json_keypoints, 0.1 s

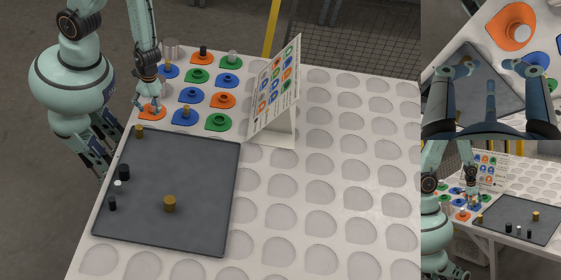R 256 -109 102, 1 1 -100, 93 37 1, 45, tips 0 -30 146, 26 15 146, -26 15 146. Base. Camera 595 -1305 1292, -5 67 -74, 98 16 7
{"arm": {"points": [255.4, -110.2, 222.2, 226.1, -120.8, 101.9, 286.0, -96.6, 102.5], "thumb": [0.0, -30.0, 146.1], "index": [26.3, 15.5, 146.2], "middle": [-26.3, 15.1, 146.2]}, "base": [0.0, 0.0, 0.000]}

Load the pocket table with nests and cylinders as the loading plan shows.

{"arm": {"points": [239.0, -150.2, 216.2, 209.4, -162.2, 96.1, 269.3, -138.1, 96.3], "thumb": [0.0, -30.1, 146.1], "index": [26.3, 15.6, 146.1], "middle": [-26.5, 15.1, 146.1]}}
